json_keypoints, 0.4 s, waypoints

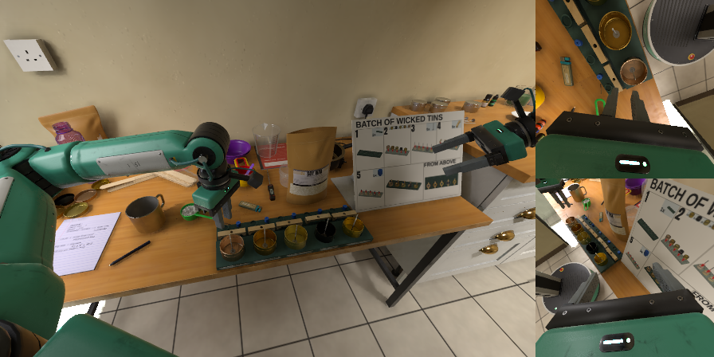R 697 -264 233, 3 77 -64, 100 -4 0, 100. L 431 239 117, 0 0 -100, -99 12 0, 24. Base. Head 18 38. Camera 137 26 517, 75 24 -62, 31 -95 0
{"right": {"points": [693.3, -356.2, 309.7, 637.0, -261.4, 233.2, 756.9, -266.5, 232.7]}, "left": {"points": [431.4, 238.8, 237.1, 409.1, 241.2, 117.2, 452.6, 236.1, 117.0]}, "base": [0.0, 0.0, 0.000], "head": [0.313, 0.662]}

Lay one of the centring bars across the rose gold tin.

{"right": {"points": [693.5, -356.1, 309.5, 637.2, -261.3, 233.1, 757.1, -266.4, 232.6]}, "left": {"points": [439.9, 252.9, 234.9, 418.9, 246.0, 115.0, 460.4, 259.8, 114.9]}, "head": [0.311, 0.663]}
